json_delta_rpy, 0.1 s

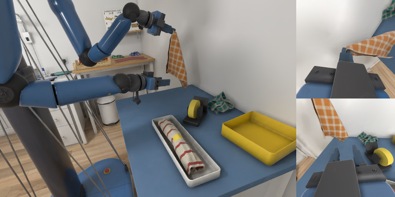R 486 -50 167, 88 42 -25, 43 -90 0, 43. L 590 81 375, 89 21 -40, -39 -10 -92, 2. Base. Camera 275 -688 397, 18 89 -42, 97 -24 -10

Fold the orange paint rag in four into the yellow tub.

{"right": {"position": {"x": -0.8, "y": -1.1, "z": -1.6}, "rotation": {"roll": 0.0, "pitch": -0.9, "yaw": 0.1}}, "left": {"position": {"x": -0.2, "y": -0.5, "z": 0.2}, "rotation": {"roll": 0.0, "pitch": 0.0, "yaw": 0.7}, "grip": 0.00}}
